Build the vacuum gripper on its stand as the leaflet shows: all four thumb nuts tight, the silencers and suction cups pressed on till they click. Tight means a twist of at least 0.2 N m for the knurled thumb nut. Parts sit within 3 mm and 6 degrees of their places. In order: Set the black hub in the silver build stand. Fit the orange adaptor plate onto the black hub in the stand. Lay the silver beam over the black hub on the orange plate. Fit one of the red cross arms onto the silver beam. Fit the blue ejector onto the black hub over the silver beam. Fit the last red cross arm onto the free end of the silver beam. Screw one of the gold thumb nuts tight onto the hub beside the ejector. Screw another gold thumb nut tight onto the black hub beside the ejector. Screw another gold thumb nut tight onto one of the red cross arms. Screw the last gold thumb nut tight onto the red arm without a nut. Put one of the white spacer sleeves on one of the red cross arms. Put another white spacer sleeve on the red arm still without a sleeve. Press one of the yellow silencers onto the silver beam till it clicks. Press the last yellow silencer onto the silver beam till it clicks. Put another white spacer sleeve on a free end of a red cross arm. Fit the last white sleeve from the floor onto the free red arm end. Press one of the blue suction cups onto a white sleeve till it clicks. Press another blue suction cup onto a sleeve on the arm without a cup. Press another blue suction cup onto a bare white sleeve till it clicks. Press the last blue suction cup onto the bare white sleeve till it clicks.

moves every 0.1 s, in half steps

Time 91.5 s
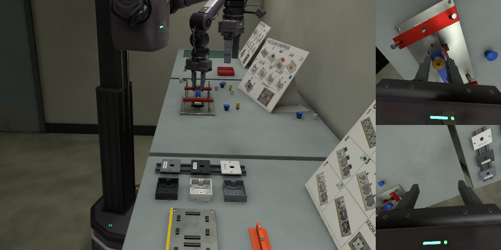C521 R536562561500600500462500407079e461483563 L514616669500600500590500457031e548507722

L498500501500392500500
L499500503500394500500e507522510
L499498503500392500500
L499498503500398500469
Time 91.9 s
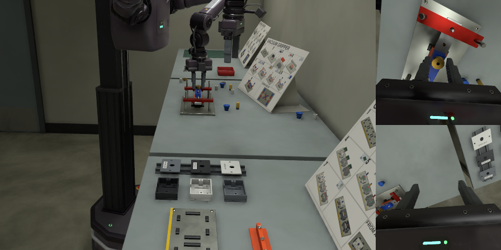C521 R536561561500600500462500407079e462482563 L514616669500600500593500537031e549513724

L497500504500434500500
L497500504500470500500e501502502
hold
L498498501500498500500
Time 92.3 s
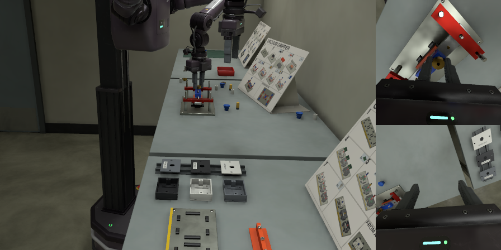C521 R536561561500600500462500407079e461482563 L514616669500600500582500557023e550514724

hold
hold
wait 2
L499500503498516501500
L499502503498538501500
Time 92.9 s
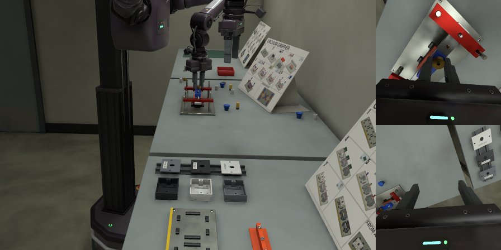C521 R536561561500600500462500407079e462482563 L514616669500600500587500550022e550514725

L499502503499568498500
L497502504499594498500e495480489
L499502503500606500500
L499502503502608499500
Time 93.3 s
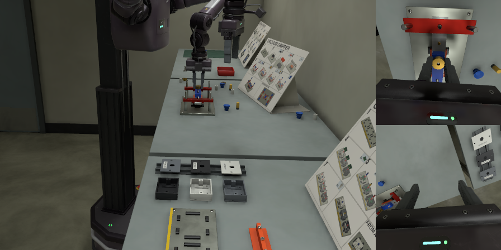C521 R536561561500600500462500407079e462482563 L514616669500600500598500481022e549511723

L499502503499606498500e493478486
L499502503499608498500
L499502503499608498500
L499500503499606498500e489474487
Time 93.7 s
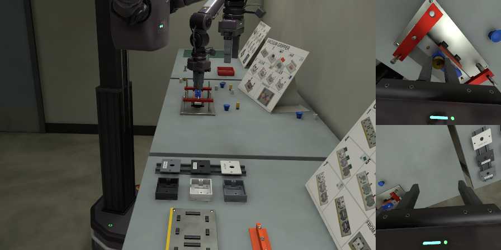C521 R536562561500600500462500407079e462482562 L514616669500600500553500415022e548506721

L499500503499608498500
L499500503499608498500
L499500503499606498500e488474486
L499500503499606498500
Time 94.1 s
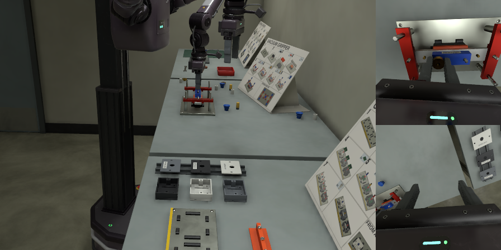C521 R536561561500600500462500407079e462483563 L514616669500600500474500403022e545500718

L499500503499608498500
L498500501500608500500e487476484
L498500501500608500500
L498500501499606498500
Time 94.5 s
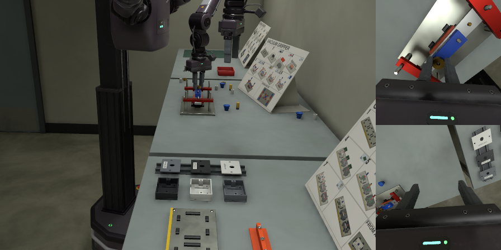C521 R536561561500600500462500407079e462482563 L514616669500600500411500453022e542494714

L498500501499608498500e482476482
L498500501500608500500
L498500501500606500500
L498500501499606498500e481476480
